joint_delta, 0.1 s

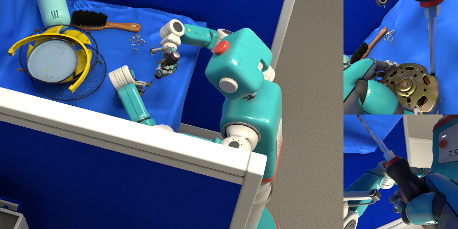R joints 59 51 -29 106 -40 70 2, 347 -65 161, 36 90 24, -76 43 -49, 0, tips 9 33 77, 14 31 80, 3 25 76, -8 31 78, -18 30 71. L joints 87 2 -49 61 75 -84 -21, 428 -65 61, -12 -3 -99, -31 95 1, 63, tips 9 8 81, 14 -69 82, 3 -68 83, -8 -70 80, -18 -63 70. Torso joints 164. Camera 67 981 1457, 12 -57 -81, -96 -27 4

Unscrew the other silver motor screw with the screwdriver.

R553462471437501604477501t506521484i499484490m500501501r500501500l502498499 L499498498495500498497489t497479502i499515503m500513501r501504501l500499500
